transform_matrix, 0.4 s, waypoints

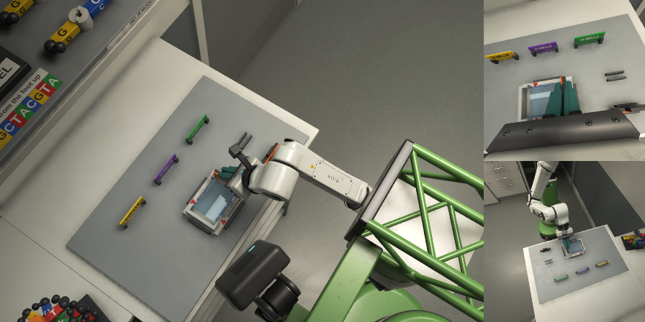R 729 -60 113, 67 0 -74, 0 -100 0, 7. Base. Camera 439 283 1303, 21 -31 -93, -83 -55 -1
matrix: 0.745 -0.001 0.668 0.729 0.000 -1.000 -0.002 -0.060 0.668 0.001 -0.745 0.113; gripper: 0.007
base: 0.000 0.000 0.000

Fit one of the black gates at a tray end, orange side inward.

matrix: 0.747 -0.001 0.664 0.729 0.000 -1.000 0.000 -0.060 0.664 0.000 -0.747 0.110; gripper: 0.000
